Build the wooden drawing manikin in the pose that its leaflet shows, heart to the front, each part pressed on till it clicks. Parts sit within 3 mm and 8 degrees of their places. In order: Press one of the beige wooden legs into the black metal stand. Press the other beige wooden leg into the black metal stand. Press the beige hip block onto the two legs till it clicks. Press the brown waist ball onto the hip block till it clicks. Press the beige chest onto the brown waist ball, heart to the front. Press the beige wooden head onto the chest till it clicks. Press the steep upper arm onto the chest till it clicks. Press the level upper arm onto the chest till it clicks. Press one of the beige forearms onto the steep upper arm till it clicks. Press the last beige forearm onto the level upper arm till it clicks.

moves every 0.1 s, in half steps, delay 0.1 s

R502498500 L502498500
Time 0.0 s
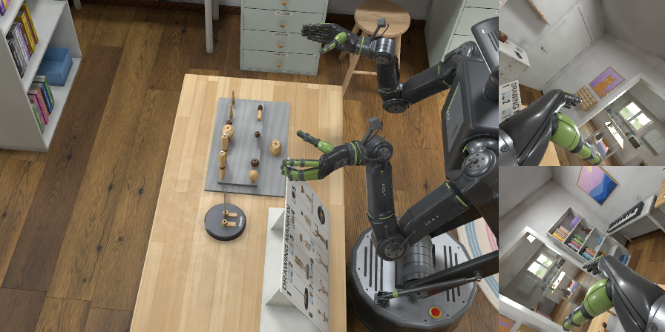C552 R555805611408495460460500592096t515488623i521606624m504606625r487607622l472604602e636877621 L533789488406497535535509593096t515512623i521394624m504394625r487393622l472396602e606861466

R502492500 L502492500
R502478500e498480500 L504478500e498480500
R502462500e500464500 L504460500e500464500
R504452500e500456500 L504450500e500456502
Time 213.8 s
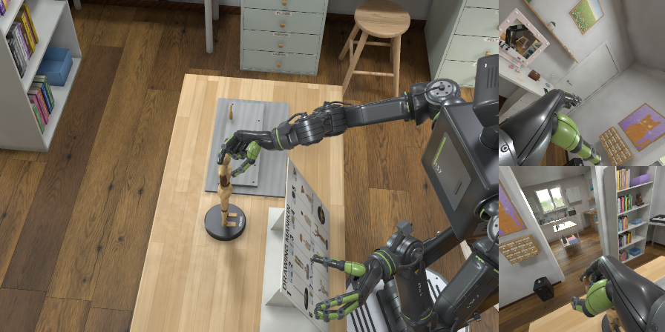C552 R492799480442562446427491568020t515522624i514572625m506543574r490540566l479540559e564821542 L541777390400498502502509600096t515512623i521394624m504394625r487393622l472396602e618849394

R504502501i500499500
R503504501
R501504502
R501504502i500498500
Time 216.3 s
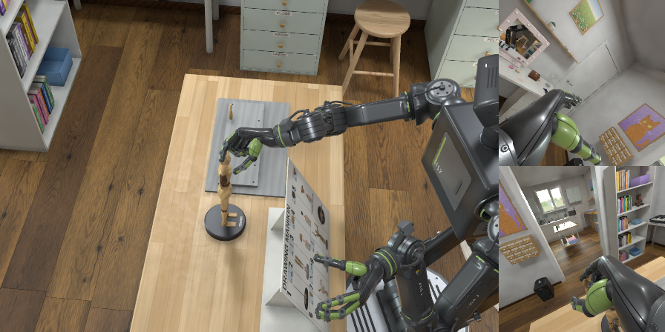C552 R493797481442561446427491568020t515522624i515571625m506543575r490540566l479540559e564820542 L542777390400497502502509600096t515512623i521394624m504394625r487393622l472396602e618849394

R506490505
R506488505
R506488505
R506488505
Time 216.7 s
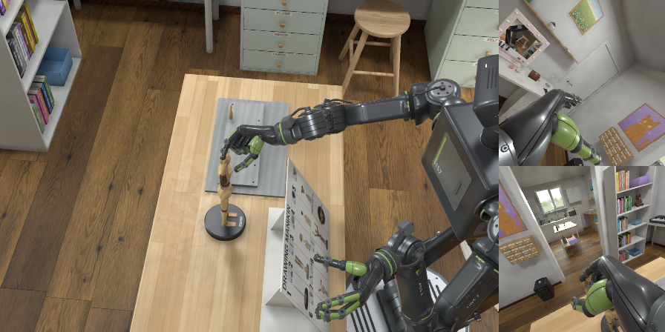C552 R494795481442561446427491568020t515522624i515571625m506543574r490540566l479540559e564818542 L542777390400497502502509600096t515512623i521394624m504394625r487393622l472396602e618849394

R503494503
R501502502
R498508501i500501500
R497510499
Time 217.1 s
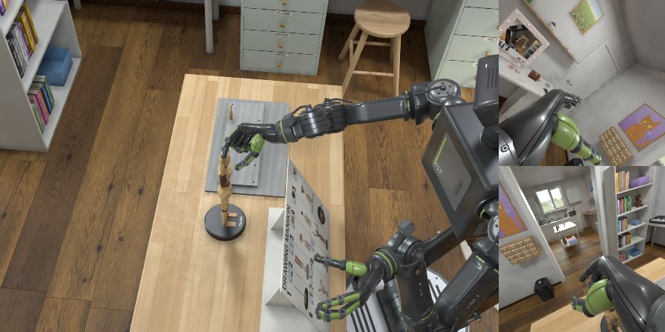C552 R494794481442561446427491568020t515522624i515570625m506543574r490540566l479540559e564818542 L542777390400497502502509600096t515512623i521394624m504394625r487393622l472396602e618849394

R497508499
R498508501
R498508501
R499506503
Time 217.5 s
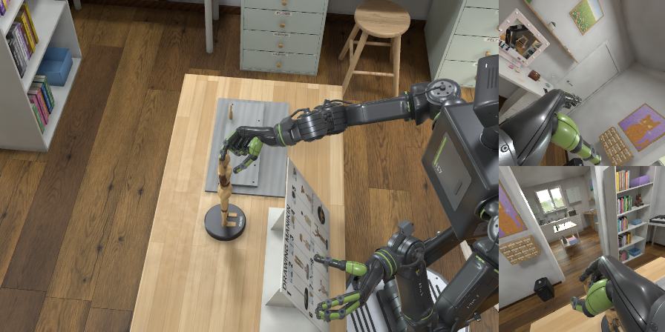C552 R493796480442561446427491568020t515522624i515571625m506543574r490540566l479540559e564819542 L542777390400497502502509600096t515512623i521394624m504394625r487393622l472396602e618849394

R501506502
R501506502
R500506500
R500504500i499502501
